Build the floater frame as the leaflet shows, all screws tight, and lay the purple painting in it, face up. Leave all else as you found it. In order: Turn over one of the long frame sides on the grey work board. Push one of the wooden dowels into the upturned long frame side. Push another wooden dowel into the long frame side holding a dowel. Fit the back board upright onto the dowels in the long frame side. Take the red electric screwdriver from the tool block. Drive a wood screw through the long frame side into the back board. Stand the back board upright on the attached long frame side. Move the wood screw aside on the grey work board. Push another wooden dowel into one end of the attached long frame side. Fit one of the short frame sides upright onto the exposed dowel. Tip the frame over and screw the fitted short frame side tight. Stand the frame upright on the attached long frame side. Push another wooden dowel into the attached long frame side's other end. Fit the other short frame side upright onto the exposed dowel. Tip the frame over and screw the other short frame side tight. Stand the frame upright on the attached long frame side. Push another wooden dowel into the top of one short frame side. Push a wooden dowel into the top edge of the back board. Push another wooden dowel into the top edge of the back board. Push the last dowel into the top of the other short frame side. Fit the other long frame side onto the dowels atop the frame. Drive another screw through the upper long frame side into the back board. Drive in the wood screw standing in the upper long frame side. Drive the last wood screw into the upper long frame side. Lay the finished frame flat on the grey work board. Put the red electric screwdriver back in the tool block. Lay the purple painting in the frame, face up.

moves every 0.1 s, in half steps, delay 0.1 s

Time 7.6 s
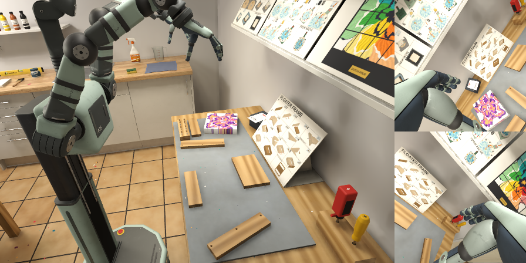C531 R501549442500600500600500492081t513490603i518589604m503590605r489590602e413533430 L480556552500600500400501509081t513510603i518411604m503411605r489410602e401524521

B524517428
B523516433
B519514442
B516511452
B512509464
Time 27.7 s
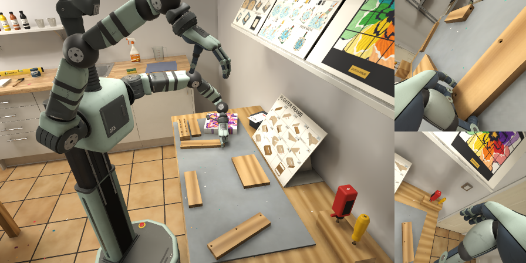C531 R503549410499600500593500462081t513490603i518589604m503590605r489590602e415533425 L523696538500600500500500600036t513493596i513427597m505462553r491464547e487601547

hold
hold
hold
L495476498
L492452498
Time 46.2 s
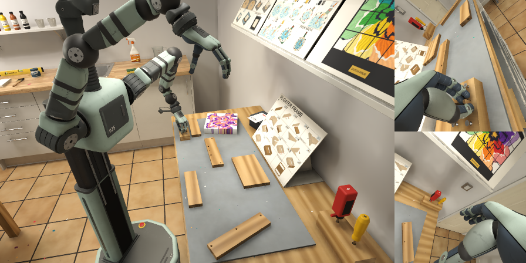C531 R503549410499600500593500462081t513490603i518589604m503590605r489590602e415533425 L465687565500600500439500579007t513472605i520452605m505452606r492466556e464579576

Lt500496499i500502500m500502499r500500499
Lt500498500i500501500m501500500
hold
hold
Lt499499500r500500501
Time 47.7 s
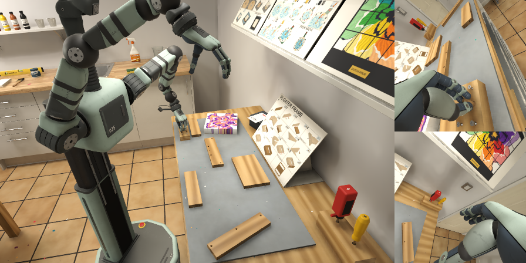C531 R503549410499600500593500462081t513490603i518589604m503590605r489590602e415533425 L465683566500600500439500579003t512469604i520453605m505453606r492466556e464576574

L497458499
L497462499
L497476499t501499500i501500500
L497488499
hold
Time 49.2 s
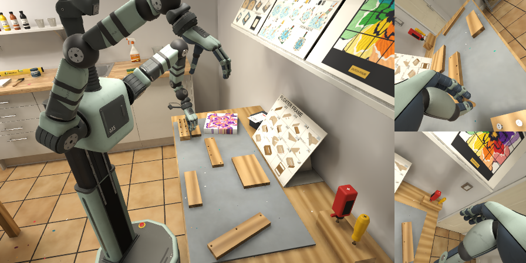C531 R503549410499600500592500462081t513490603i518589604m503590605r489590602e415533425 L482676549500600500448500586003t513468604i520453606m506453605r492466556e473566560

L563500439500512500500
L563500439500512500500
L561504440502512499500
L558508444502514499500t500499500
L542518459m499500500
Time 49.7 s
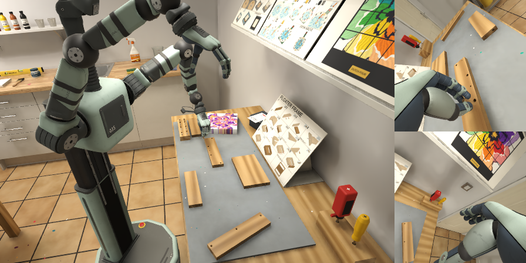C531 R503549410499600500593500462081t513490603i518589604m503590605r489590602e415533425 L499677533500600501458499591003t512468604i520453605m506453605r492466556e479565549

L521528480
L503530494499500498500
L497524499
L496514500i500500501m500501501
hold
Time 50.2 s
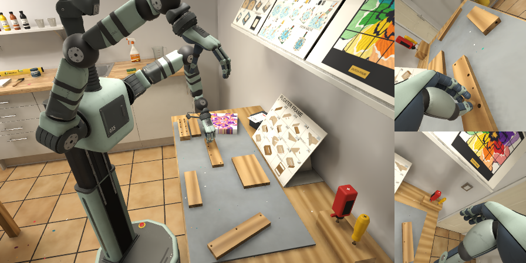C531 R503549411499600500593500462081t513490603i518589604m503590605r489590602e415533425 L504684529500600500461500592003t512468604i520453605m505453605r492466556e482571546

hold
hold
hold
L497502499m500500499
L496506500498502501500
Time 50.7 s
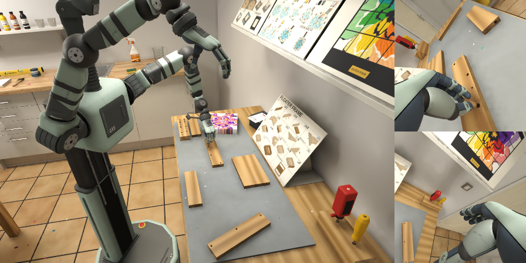C531 R503549410499600500593500462081t513490603i518589604m503590605r489590602e415533425 L504684529500600500461500592003t512468604i520453606m505453606r492466556e483572546

hold
Lt501499500
Lm501501499
Li500500499
hold
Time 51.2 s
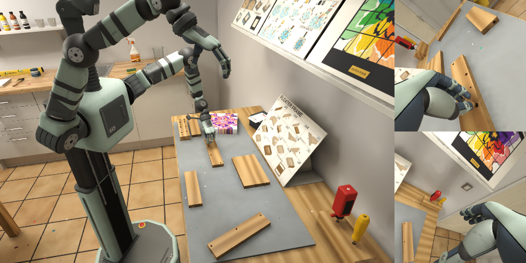C531 R503549410499600500593500462081t513490603i518589604m503590605r489590602e415533425 L504685529500600500462500592003t513468605i520453606m505453605r492466556e483573547

L497500499t500499500
L498502501
L498504501
L497504499i500501500
L497504499
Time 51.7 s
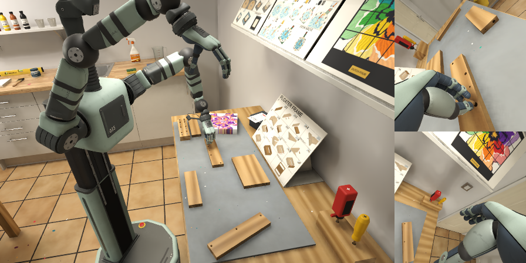C531 R503549410499600500593500462081t513490603i518589604m503590605r489590602e415533425 L504686529499600499462500592003t513468605i520452605m506453605r492466556e483574547

L497504499t499499499i499501500m499500500
L497504499i499501500m499500501
L496504500
hold
L497500499i500501500
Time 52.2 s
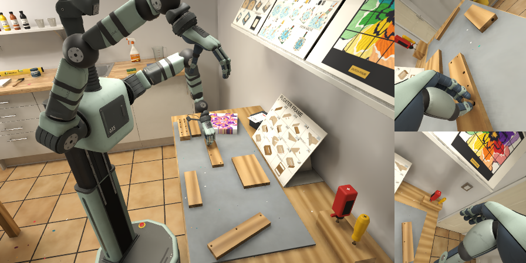C531 R503549410499600500593500462081t513490603i518589604m503590605r489590602e415533425 L503687530500600500462500592003t512468604i520453605m505453606r492466556e483575547

L497500499
hold
hold
Lt500502500i500498499m500497499
Lt501507500i500494499m500493499
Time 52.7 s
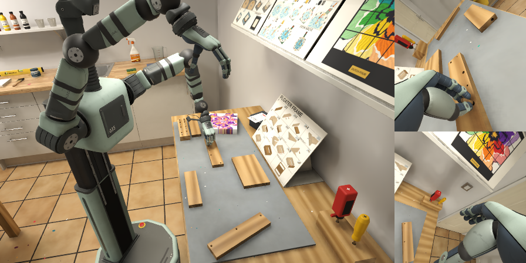C531 R503549410499600500593500462081t513490603i518589604m503590605r489590602e415533425 L503687530500600500462500592003t512468604i520453606m505453606r492466556e483576548

Lt501510500i500490499m500489499
Lt500507500i500492500m500493500
hold
Li500499501m500500501
hold
L497496499
L497494499i500501500
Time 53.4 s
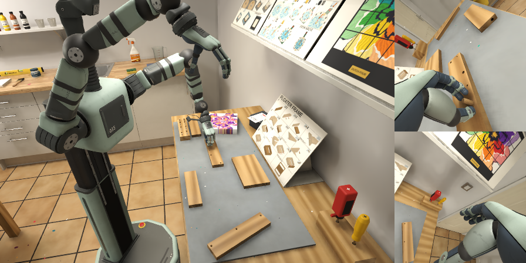C531 R503549410499600500593500462081t513490603i518589604m503590605r489590602e415533425 L503688530499600500462500592021t512477604i520444605m505444605r492466556e483576548

L497488499
L497482499
L497474499
L498472501
L499476507
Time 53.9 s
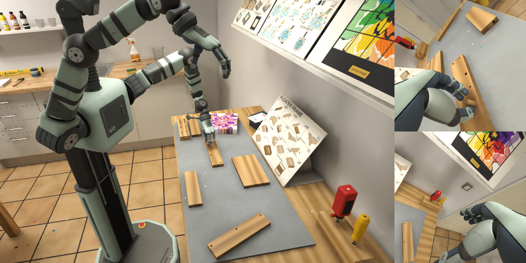C531 R503549410499600500593500462081t513490603i518589604m503590605r489590602e415533425 L503684530499600500462500592021t512477604i520444605m505444606r492466556e483573547

L498484513
L500490516
L499496514
hold
hold
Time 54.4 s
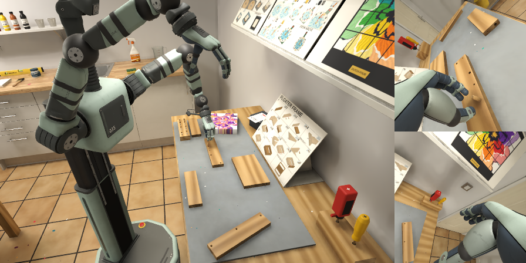C531 R503549410499600500593500462081t513490603i518589604m503590605r489590602e415533425 L504681533500600500462500592020t512477604i520444605m505444606r492466556e481570548

hold
hold
L496506502
L497514504502498499500
L498514501
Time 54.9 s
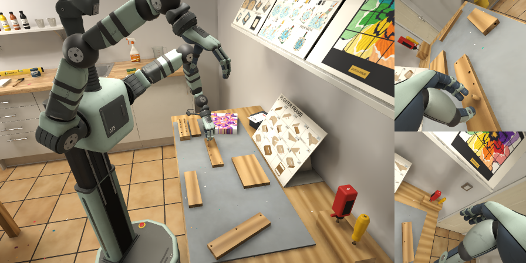C531 R503549410499600500593500462081t513490603i518589604m503590605r489590602e415533425 L504681533500600500462500592020t512477604i520444605m505444606r492466556e481570548

L499510498
L497510499
L496510500
L496512500
L494514501
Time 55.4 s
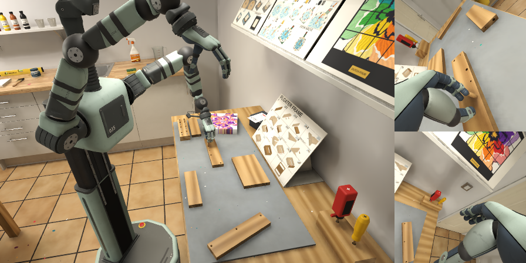C531 R503549410499600500593500462081t513490603i518589604m503590605r489590602e415533425 L504684533500600500461500592020t512477604i520445605m505444606r492466556e482573549

L495514503i501498501
hold
Li501497501
Li501496501
Li501496501
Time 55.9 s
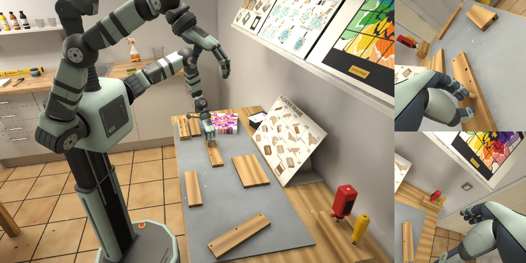C531 R503549410499600500593500462081t513490603i518589604m503590605r489590602e415533425 L504685533500600499461501592020t512477604i520446605m505444606r492466556e482574549

L495506503
L495496503i501495502
L496480502t500499500i500497501m500501499
L497456499t500497500i499500500m500502499r500500499
L494438501500498500500t501493499i499505499m500504499r500500497
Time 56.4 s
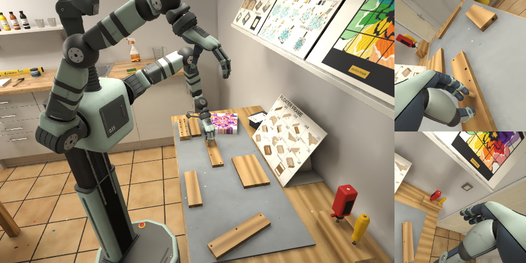C531 R503549410499600500593500462081t513490603i518589604m503590605r489590602e415533425 L504684534500600500461500592021t512477604i521442606m505444605r492466556e482573549

L471442522500492500500t500500501i500502499m500500501r500501500
L447458549500486500500i500501500m500500501
L428478568500484500500t500503500r500500501
L422492578500486500500t500501500
L420500579500486500500
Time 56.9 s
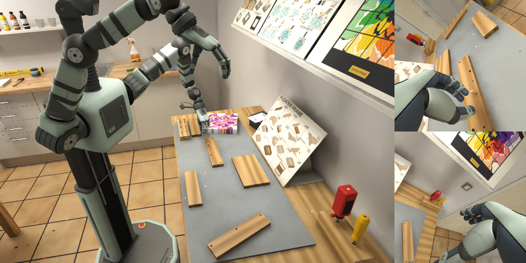C531 R503549410499600500593500462081t513490603i518589604m503590605r489590602e415533425 L495672542500600500453500588018t512476605i520445605m505446606r492467555e475562552

L421500577500486500500
L420504575500486500500
L424512570500486500500
L449530548500488500500
L476546522500490500500
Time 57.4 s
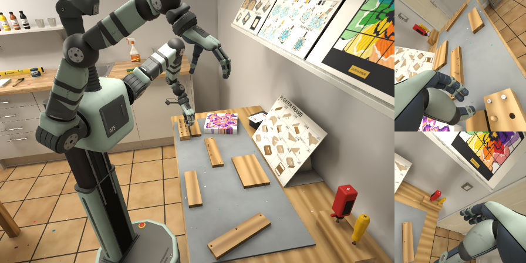C531 R503549410499600500593500462081t513490603i518589604m503590605r489590602e415533425 L475674563500600500442500582018t512476605i520445605m505446606r492466555e468566566

L493538504
hold
L499500498
hold
hold
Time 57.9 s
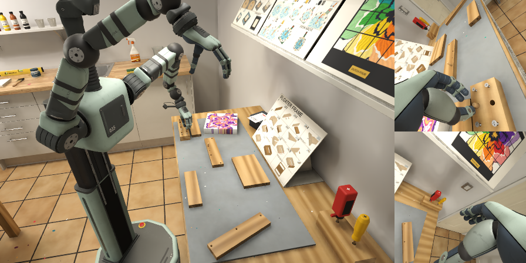C531 R503549410499600500593501462081t513490603i518589604m503590605r489590602e415533425 L473681566500600500439500579018t512476605i520445605m505446606r492466555e466572571

L496504500
L497512499
L499516498
L499518498502500499500
L497516499
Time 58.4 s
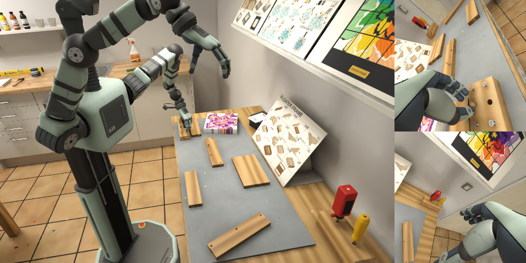C531 R503549410499600500593500462081t513490603i518589604m503590605r489590602e415533425 L472683566500600500439500579018t512476605i520445605m505446606r492466555e466574572

L496514497t500498500i500502500m500502500
L496510497t500494500i500505500m500506500
L497508499i500505500
Lt500494500i500505500m500505500
L497502499t500497499i500502499m500502499
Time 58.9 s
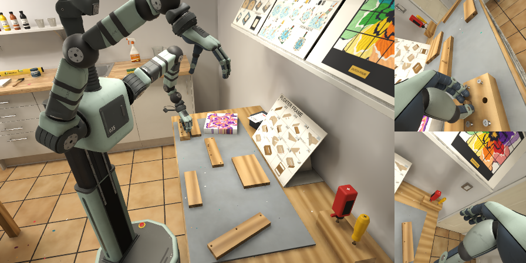C531 R503549410499600500593500462081t513490603i518589604m503590605r489590602e415533425 L472687566500600500439500579010t513472605i520449605m505450606r492466555e465577574

Lt501493498i500504499m500504498r500500498
Lt500500499i500501500m500501500r500500501
Lt500496499i500502500m500502499r501500500
Lt500495498m500502499r500500498
Lt500495499
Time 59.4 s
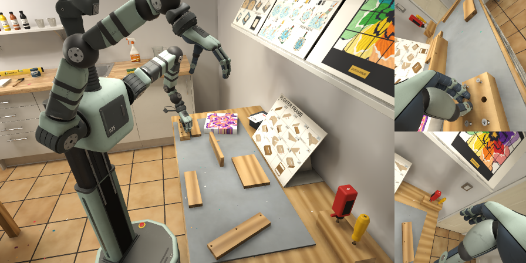C531 R503549410499600500593500462081t513490603i518589604m503590605r489590602e415533425 L472687566500600501439500579003t513468604i520452605m505453605r492466555e465577574

hold
Lr500500498
Li499502499m500502499r500500498
Lt500495498r500500498
Lr500499498
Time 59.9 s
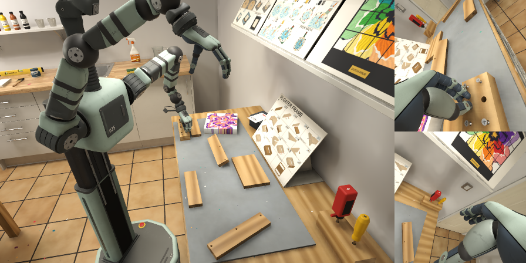C531 R503549410499600500593500462081t513490603i518589604m503590605r489590602e415533425 L472687566500600501439500579001t513467604i520453605m505454605r492466551e465577574

Lm500503499
L499494498t500496499i500501500m500502500
L499488498t500497500
L497482499e498486496
L497480499m500502499
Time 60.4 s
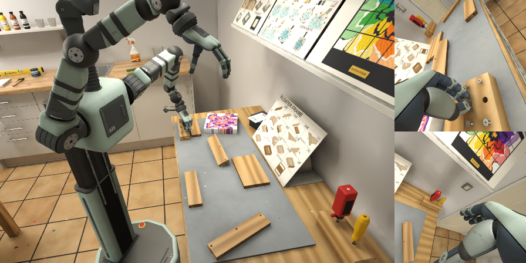C531 R503549410499600500593500462081t513490603i518589604m503590605r489590602e415533425 L472686566500600500439500579001t513467604i520453605m505454605r492465549e465576574

L497470499
L497460499t500498499i500501500r500500501
L497456499
L496462497t500499499i500500499m500501499
L497474499r500501502
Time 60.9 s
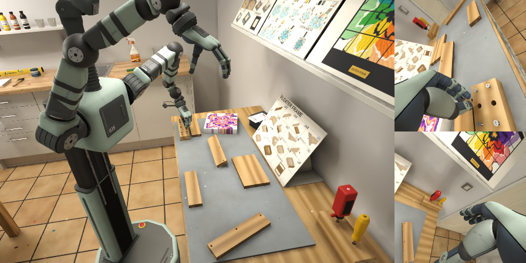C531 R503549410499600500593500462081t513490603i518589604m503590605r489590602e415533425 L472678566500600501439500579001t513467604i520453605m505454605r492465550e466570570

Lt500499500i500499500
Lt500496499i500501500
Lt500495499m500502500r500499499
Li499503499m500502499
L498498496m500503499r500499498
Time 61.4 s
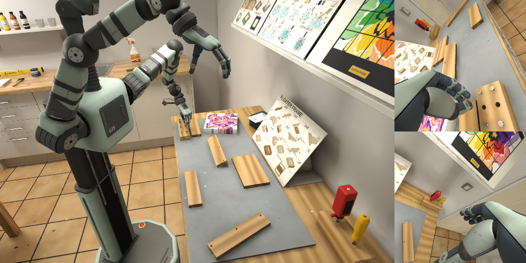C531 R503549410499600500593500462081t513490603i518589604m503590605r489590602e415533425 L472675566500600500439500579001t513467604i520452605m505454605r492466552e466568569

L499498494i499503499r500500498 B500501501
L501498493t500497499m500501500r500500499 B500501502
L501498493i500502500 B500502504
L501498490500502500500r500500501 B500502505
L503498485500504500500t500498499 B500503506
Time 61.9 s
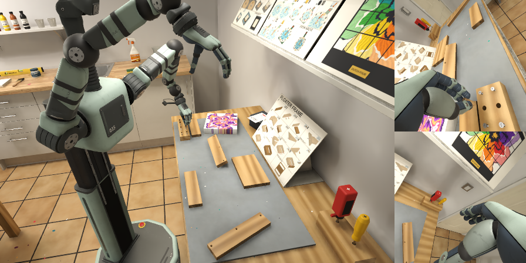C531 R503549411499600500593500463081t513490603i518589604m503590605r489590602e415533425 L473675566500600501438500579001t513467604i520452605m505454605r492465550e466568569

L506500481i500501499 B499503507
L506498481500504500500t500499500r500501501 B499504509
L505498479500504500500r500501502 B499504510
L507498476500504500500t501497500i500502500 B500505511
L511498474500504500500t501496499 B500505512
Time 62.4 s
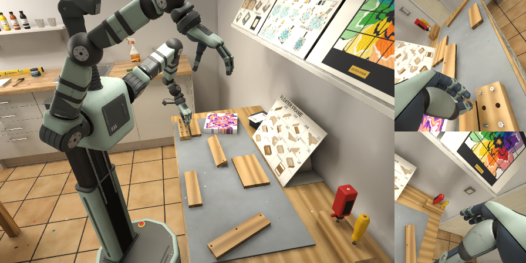C531 R506549417499600500594500465081t513490603i518589604m503590605r489590602e417533428 L472675566500600500439499579001t513467604i520452605m505454605r492466551e466567571

L512498471500506500500r500499500 B500506513
L511498469500506500500t500497499m500502500 B499506514
L511498467500506500500t500498499 B499507515
L511498465500506500500t500499500m500501500 B499507516
L511498462500508500500i499501500r500501501 B499508517
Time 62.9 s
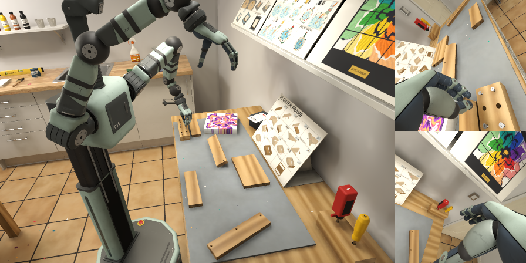C531 R510549426499600500595501470081t513490603i518589604m503590605r489590602e421533433 L473675566499600500439499579000t513467604i521452605m505455605r492465552e465565574

L515498460500508500500 B499508518
L517498459500508500500 B499509519
L517498457499508498500r500500501 B499509520
L516498455500508500500 B499509521
L516498455500508500500t500499499 B499509521
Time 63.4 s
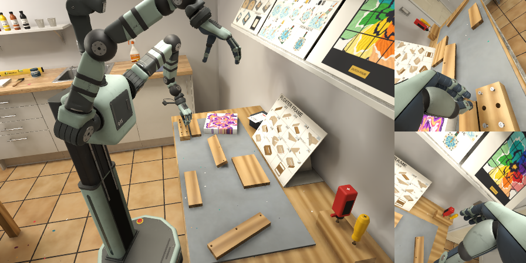C531 R514549439499600500597500476081t513490603i518589604m503590605r489590602e425533440 L473675566500600500439500579001t513467605i520452606m505455605r492466553e463563578

L517498452500508500500 B499510522
L519498451500508500500 B499510522
L518498449500510500500 B499510523
L520498448502510499500 B499511524
L521498446501510497500 B499511525
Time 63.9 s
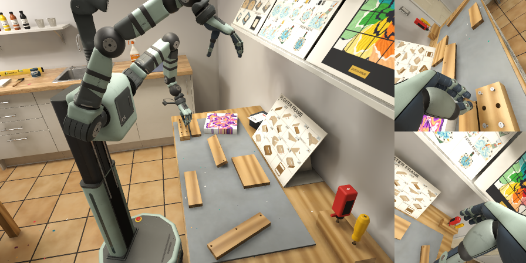C531 R518549454499600500599500484081t513490603i518589604m503590605r489590602e429533449 L473675566499600500439499579001t513468604i520452606m505455605r492466553e461562583

L520498448499510498500 B498511524
L521498446500510500500 B498511525
L520498444500510500500 B499512525
L520498444500510500500r500500501 B499511526
L522498445500510500500 B499511526
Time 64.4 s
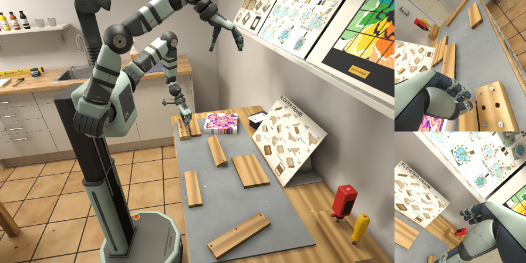C531 R521549473500600500600500493081t513490603i518589604m503590605r489590602e433533459 L472675566500600501439499579001t513468604i520452606m505455605r492466553e459561587

L524498444500510500500 B498512526
L522498443500510500500 B499512526
L521498446500510500500 B499512526
L522498443500510500500 B499511526
L522500443500510500500 B498512525
